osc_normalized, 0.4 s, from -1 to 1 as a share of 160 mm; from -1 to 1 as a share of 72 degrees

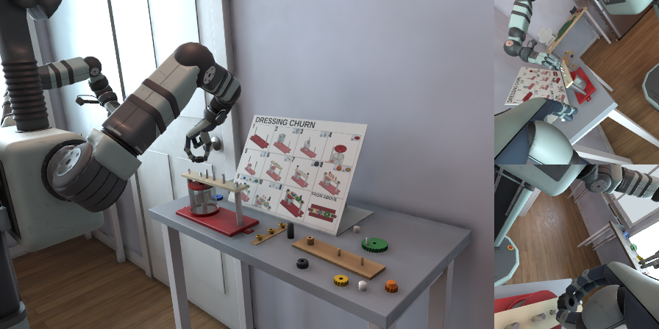R 469 -2 186, 0 -1 -100, -59 81 -1, 20, tips 13 23 104, 20 55 105, 5 55 105, -8 36 47. L 419 381 228, -1 -1 -100, -17 98 -1, 81, tips 12 11 103, 20 -90 104, 5 -89 105, -8 -34 55. Base. Camera -184 -902 469, 66 70 -27, 72 -69 -7

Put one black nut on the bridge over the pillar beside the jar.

[0.044, 0.401, -0.083, 0.001, 0.000, 0.167, 0.88, 0.000, 0.000, 0.000, 0.000, 0.000, 0.000, 0.000, 0.000, 0.000, 0.000, 0.000, 0.000, 0.001, 0.002, 0.000, 0.000, 0.000, 0.000, -1.00, 0.000, 0.000, 0.000, 0.000, 0.000, 0.000, 0.000, 0.000, 0.000, 0.000, 0.000, 0.000, 0.000, 0.000, 0.000]
